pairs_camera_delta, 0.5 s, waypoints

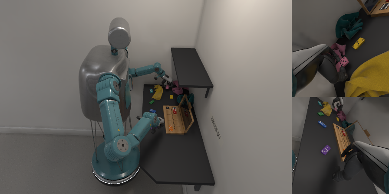R 76 221 1189, -2 79 61, 66 -45 60, 23, tips 17 21 107, 17 73 108, 6 44 74. L 194 -88 1624, -1 72 70, -99 -11 9, 11, tips 18 -28 107, 18 -64 108, 6 -45 64. Base. Camera 961, 3 -79 -61

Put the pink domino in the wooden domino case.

R: position x=+0 y=+0 z=+0 thumb thumb_x=+0 thumb_y=+0 thumb_z=+0 index index_x=+0 index_y=+0 index_z=+0 middle middle_x=+0 middle_y=+0 middle_z=+0 | L: position x=-55 y=+84 z=-131 rotation rx=-1.0 ry=+26.6 rz=+20.9 grip=-11 thumb thumb_x=+0 thumb_y=-3 thumb_z=-2 index index_x=+0 index_y=+5 index_z=-2 middle middle_x=+0 middle_y=+0 middle_z=+0 | base forward=+0 left=+0 turn_left=+0.0
